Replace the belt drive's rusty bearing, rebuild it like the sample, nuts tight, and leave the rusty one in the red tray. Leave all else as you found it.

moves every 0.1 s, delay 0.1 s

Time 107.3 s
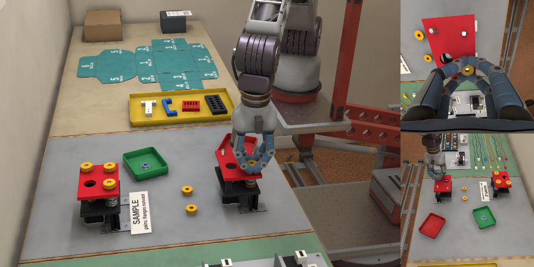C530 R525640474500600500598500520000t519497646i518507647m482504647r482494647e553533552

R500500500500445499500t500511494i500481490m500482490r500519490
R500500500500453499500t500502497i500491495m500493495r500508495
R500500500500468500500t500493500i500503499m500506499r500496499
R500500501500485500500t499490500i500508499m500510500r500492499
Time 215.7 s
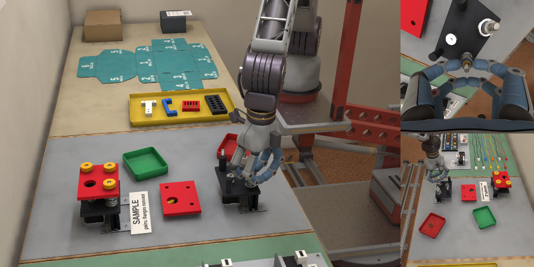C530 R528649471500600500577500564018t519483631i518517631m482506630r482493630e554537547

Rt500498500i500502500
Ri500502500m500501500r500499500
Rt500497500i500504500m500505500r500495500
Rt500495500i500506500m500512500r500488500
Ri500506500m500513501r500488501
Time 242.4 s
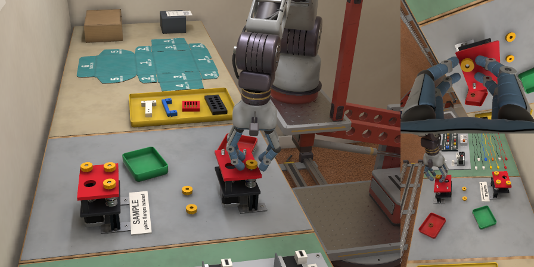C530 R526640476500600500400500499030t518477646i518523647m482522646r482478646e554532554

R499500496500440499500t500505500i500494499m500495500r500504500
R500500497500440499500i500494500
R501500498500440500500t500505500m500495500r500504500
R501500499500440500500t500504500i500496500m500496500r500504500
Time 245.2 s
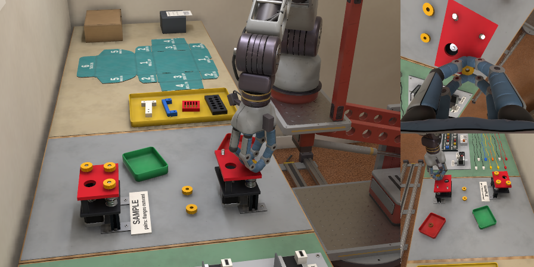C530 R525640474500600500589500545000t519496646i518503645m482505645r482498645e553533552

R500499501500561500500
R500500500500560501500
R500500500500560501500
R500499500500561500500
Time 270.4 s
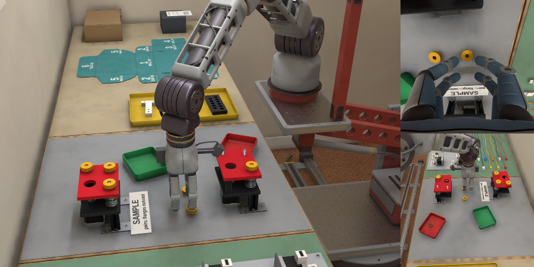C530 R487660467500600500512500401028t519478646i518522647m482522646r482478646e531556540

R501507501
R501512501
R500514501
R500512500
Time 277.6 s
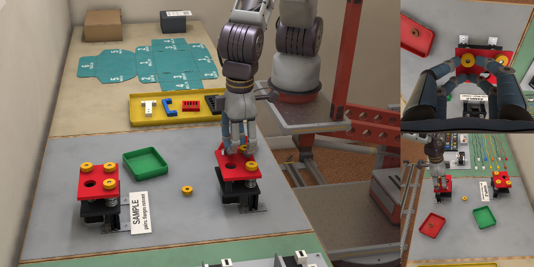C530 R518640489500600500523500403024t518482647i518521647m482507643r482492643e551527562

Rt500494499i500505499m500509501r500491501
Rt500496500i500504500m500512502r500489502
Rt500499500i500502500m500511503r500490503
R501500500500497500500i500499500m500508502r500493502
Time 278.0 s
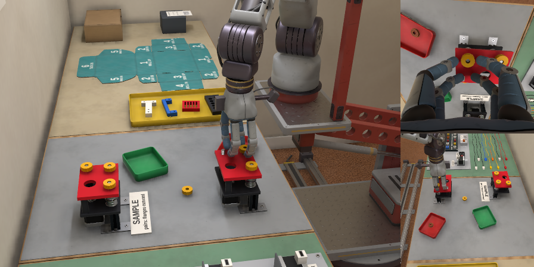C530 R518640489500600500523500403032t518477646i518525646m482516645r482484644e551527562

R504500499500485500500i500497500
R507500499500470500500r500497501
R510500501500455500500
R511500504500445500500t500502500m500499500r500500501
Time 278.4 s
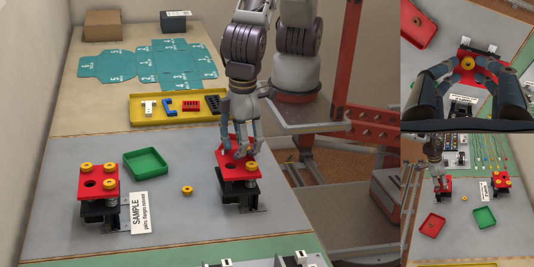C530 R520640489500600500551500414029t518478647i518523646m482522646r482478646e552527562

R507500504500441499500t500505500i500496500m500496500r500504500
R502500502500440499500i500495500r500505500
R500500500500440499500t500505500m500496500r500505500
R500500499500441500500t500504500i500495500m500496500r500505500
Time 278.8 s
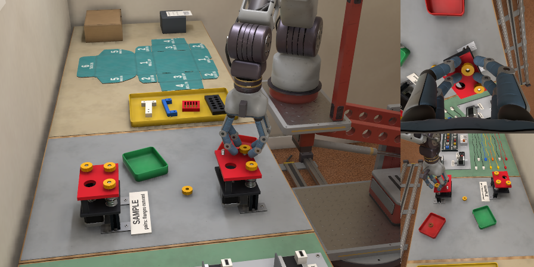C530 R523640490500600500599500483021t518482647i518519646m482519646r482481647e554526563

R500500499500441500500t500502499i500497499m500498499r500503499
R500500500500442499500t500506498i500490497m500491497r500510497
R500500500500449499500t500502500i500498500m500499500r500502500
R500500500500460500500t500503501i500497501m500498501r500503501
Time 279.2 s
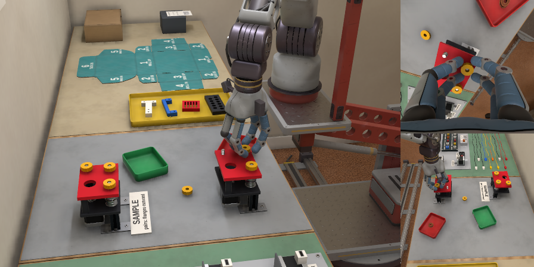C530 R523640490500600500578500563009t518487645i518512645m482513645r482488645e554526563

R500500500500477500500t500502501i500499502m500499502r500502502
R500500500t500504501i500497501
R500500500500499500500t500505500i500495500m500496500r500505500
Rt500505500i500495500m500495500r500506500
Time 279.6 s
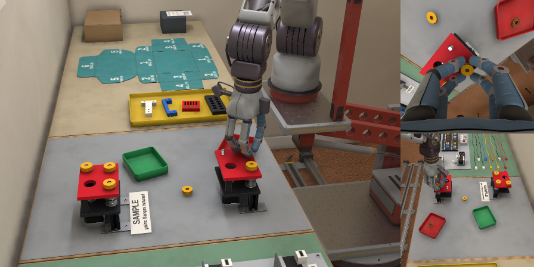C530 R523640490500600500557500582004t518491647i518511647m482512647r482490647e554526563

R500500500500502500500t500505500i500495500m500495500r500503499
R500500500500515500500i500496500m500495500r500501499
R500500500500531500500t500501499i500498499r500503498
R500500500500546500500t500508496i500489495m500490496r500513495
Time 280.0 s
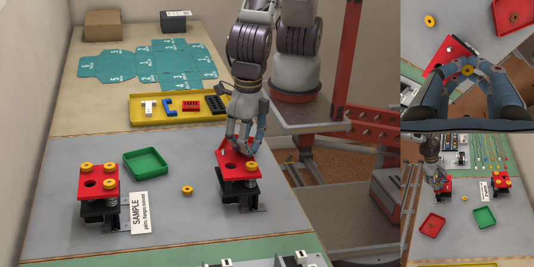C530 R523640490500600500569500573000t518494648i518507648m482508647r482492647e554526563

R500500500500555501500t500514492i500480489m500482490r500521490
R500500500500559501500t500518490i500475486m500476486r500526486
R500500500500560501500
R500499500500561500500m500479488r500521488
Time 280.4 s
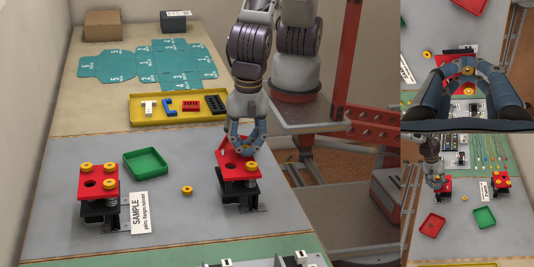C530 R523640490500600500600500502000t519496646i518503645m482505645r482498645e554526563

R500499500500561500500
R500499500500560501500
R500499500500560501500
R500499500500561500500
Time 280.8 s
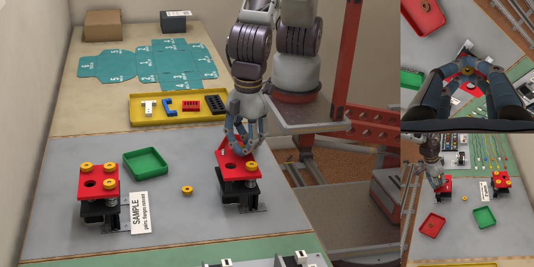C530 R523640490500600500565500424000t519496646i518503645m482505646r482498645e554526563

R500500500500561500500
R500500500500560501500
R500499500500560501500
R500499500500561501500
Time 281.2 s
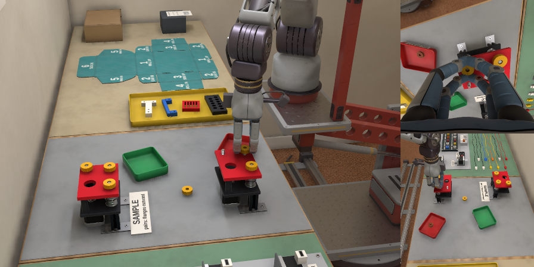C530 R523640490500600500482500402000t519496646i518503645m482505646r482498645e554526563

R500500500500561500500
R500500500500560500500
R500499500500560501500
R500499500500561501500
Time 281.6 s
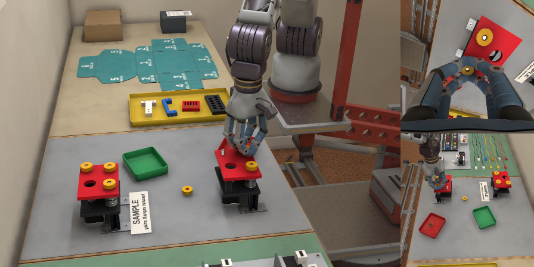C530 R523640490500600500412500452000t519496646i518503645m482505646r482498645e554526563

R500500500500561501500
R499500500500560500500
R500499500500560500500
R500499500500561501500
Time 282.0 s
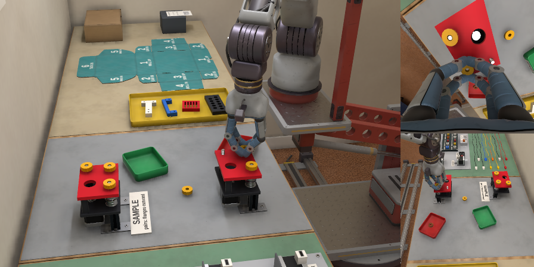C530 R523640490500600500407500537000t519496646i518503645m482505646r482498645e554526563

R500500500501561501500
R500500500500560500500
R500500500500559500500i500479488m500479488
R500499501500551501500t500510494i500486492m500486492r500513492
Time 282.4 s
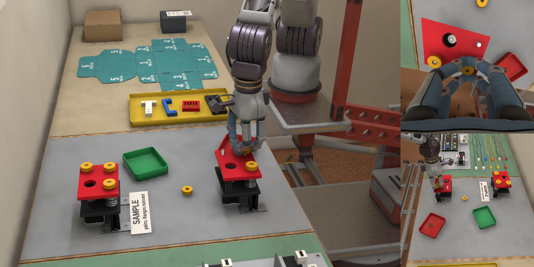C530 R523640490500600500470500595000t519496646i518503645m482505646r482498645e554526563

R500499501501540501500t500499499i500500498m500499498r500499498
R500500500500523500500t500491500i500510501m500509501r500488501
R500499500500509500500t499490501i500513502m500511502r500487502
Rt499490502i500514503m500512503r500486503
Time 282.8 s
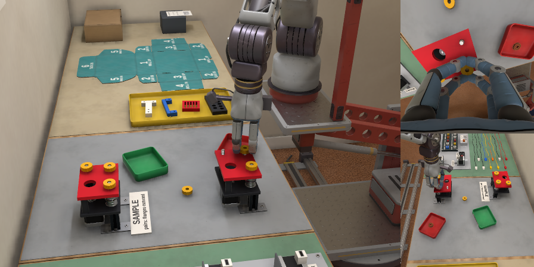C530 R523640490500600500518500598000t519491646i518506645m482508645r482494645e554526563

R500500500t500496501m500506501r500489502
Ri500502500m500501500r500497500
Rt500501500r500501500
R500500500500492500500
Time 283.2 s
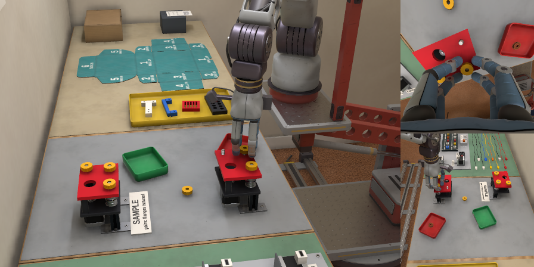C530 R523640490500600500519500598016t519485647i518516647m482516647r482483647e554526563

R500500500500477499500i500499500
R500500500500461499500
R500500500500449500500
R500500500500442500500
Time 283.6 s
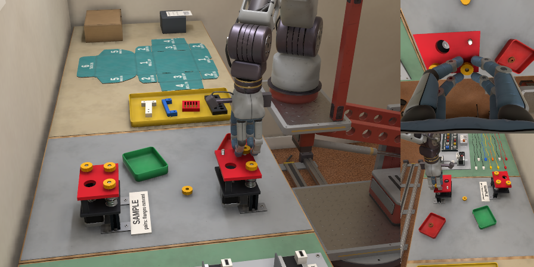C530 R523640490500600500478500598014t518486647i518515646m482515647r482485647e554526563

R500500500500440499500
R500500500500440499500
R500500500499440499500
R500500500499439499500
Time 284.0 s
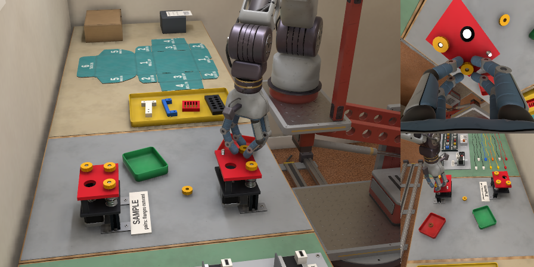C530 R523640490500600500411500546013t518486647i518515646m482515647r482485647e554526563

R500500500500439500500
R500500500500440500500
R500500500500440499500
R499500500500440499500
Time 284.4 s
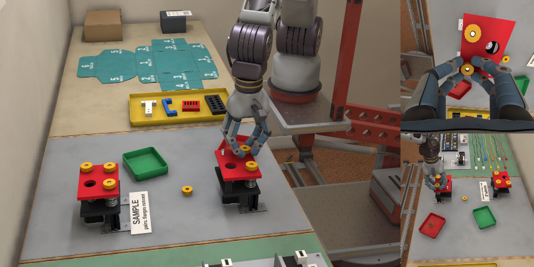C530 R523640490500600500408500460013t518486647i518515646m482515647r482485647e554526563

R500500500500440499500
R500500500500440500500
R500500500500439500500
R500500500500439499500
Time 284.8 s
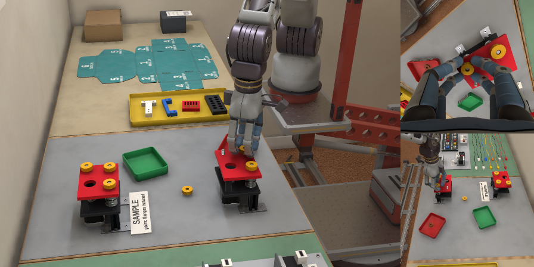C530 R523640490500600500473500404013t518486647i518515646m482515647r482485647e554526563

R500500500500440499500
R500500500500440499500
R500500500500440500500
R500500500500440500500
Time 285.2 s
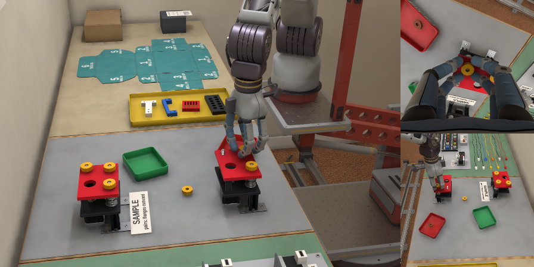C530 R523640490500600500557500418013t518486647i518515646m482515647r482485647e554526563

R500500500500439499500
R500500500500439499500
R500500500500440499500
R500500500500440500500
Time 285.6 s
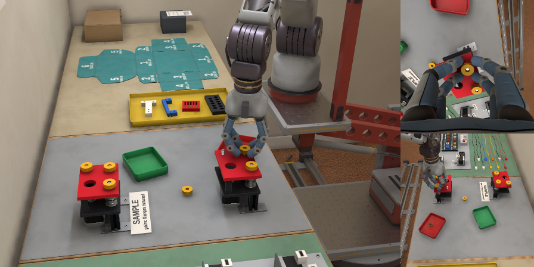C530 R523640490500600500600500493013t518486647i518515646m482515647r482485647e554526563

R500500500500440500500
R500500500500444499500t500504500i500497500m500496500r500504500
R500500500500453499500t500506500i500495500m500495500r500505500
R500500500500468500500m500495500r500506500
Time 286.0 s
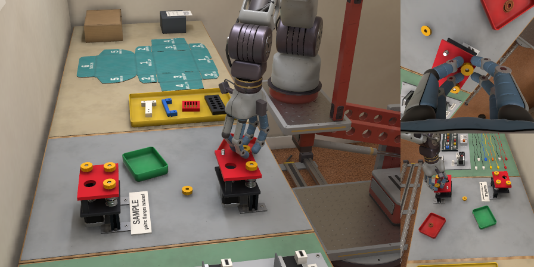C530 R523640490500600500573500569010t518487647i518514647m482514647r482486647e554526563

R500500500500485500500t500506500i500495500m500495500r500506500
R500500500t500505500i500495500m500495500r500506500
Ri500495500m500494500r500506500
Rt500502499i500499500m500498499r500503499
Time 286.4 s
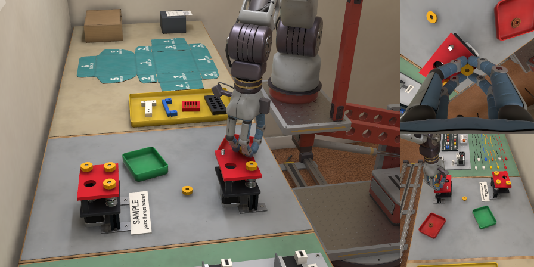C530 R523640490500600500557500582000t518494647i518508647m482509647r482492648e554526562

R500500500500509500500t500509496i500489495m500488494r500513494
R500500500500523500500t500516492i500480489m500479489r500521488
R500500500500538500500t500519490i500475486m500474486r500526485
R500500500500551501500t500515492i500479489m500479489r500521488
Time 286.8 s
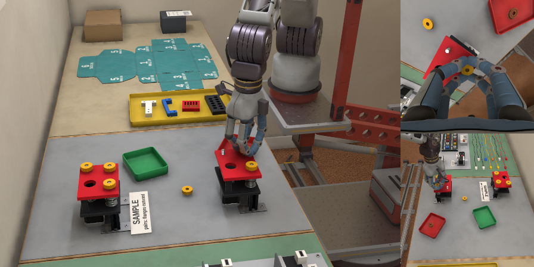C530 R523640490500600500574500568000t518496647i518506646m482506646r482495646e553526562

R500500500500558501500t500512494i500483492m500483492r500518491
R500499500500560501500t500513493i500482491m500482491r500519490
R500500500500561500500t500515492i500479489m500480489r500521488
R500500500500561500500t500517491i500477487m500477487r500523487
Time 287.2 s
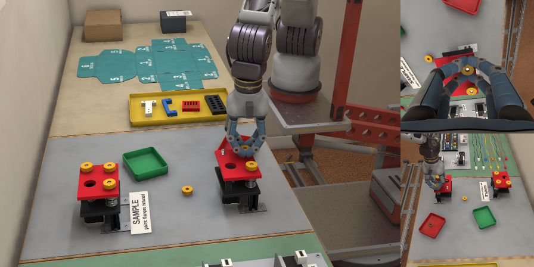C530 R523640490500600500600500490000t519496647i518506646m482506646r482495646e554526563

R500500500500560501500i500476487m500476487r500524486
R500500500500560501500
R500500500500561500500
R500500500500561500500
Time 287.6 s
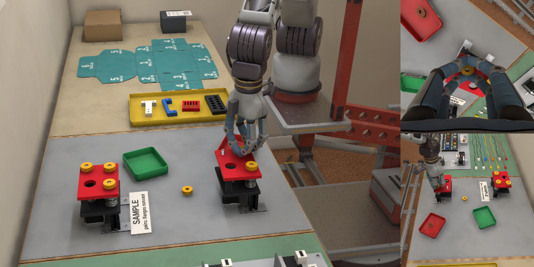C530 R523640490500600500556500417000t519496646i518506646m482505646r482495646e554526563

R500500500500560501500
R500500500500560501500
R500500500500560500500
R500500500500561500500
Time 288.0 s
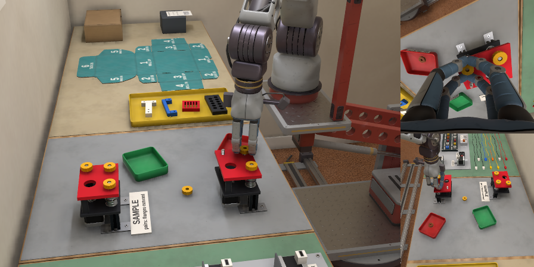C530 R523640490500600500471500404000t519496646i518506646m482505646r482495646e554526563

R500500500500561500500
R500500500500560501500
R500500500500560501500
R500500500500561500500
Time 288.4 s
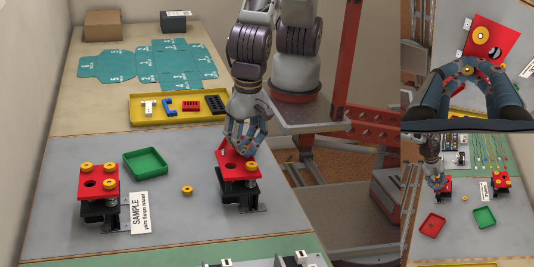C530 R523640490500600500408500462000t519496646i518506646m482505646r482495646e554526563

R500500500500561500500
R500500500501560501500
R500500500501560501500
R500500500500561500500
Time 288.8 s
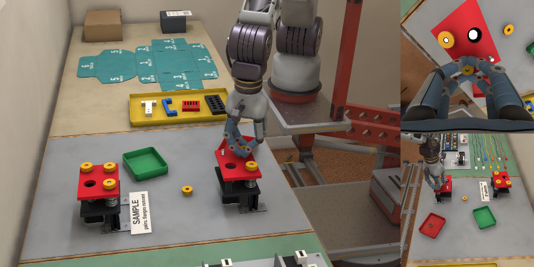C530 R523640490500600500412500547000t519496646i518506646m482505646r482495646e554526562

R500500500500561500500
R500500500500560501500
R500500500500555501500t500515492i500479488m500479488r500521488
R500499501500547501500t500505496i500490494m500491494r500510494
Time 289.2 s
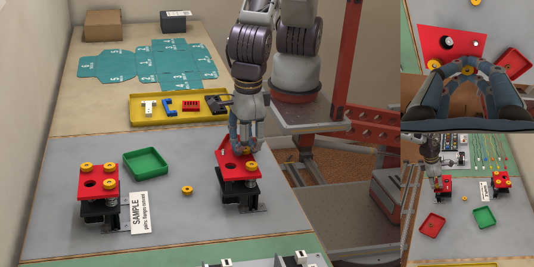C530 R523640490500600500480500598000t519496646i518506646m482505646r482495646e554526562

R500500501500532500500t500494499i500503499m500504499r500496499
R500500500500515500500t500490500i500509500m500509500r500491500
Ri500509501m500508501
Rr500492501
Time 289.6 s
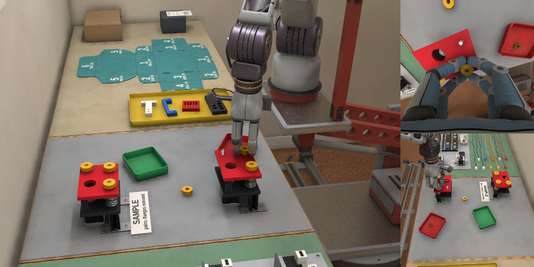C530 R523640490500600500519500598006t519489646i518510645m482510645r482490646e554526563

Ri500503501r500496501
R500500500500492500500r500499500
R500500500500477500500
R500500500500461499500
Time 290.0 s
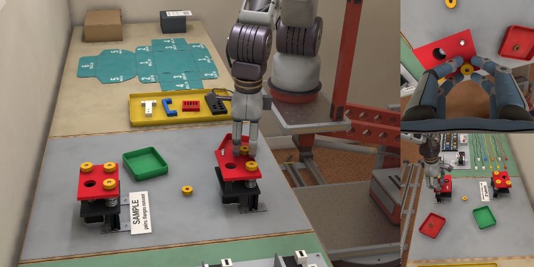C530 R523640490500600500510500600013t519485647i518515647m482514646r482485647e554526563

R500500500500449499500
R500500500500443500500
R500500500500440500500
R500500500500439499500
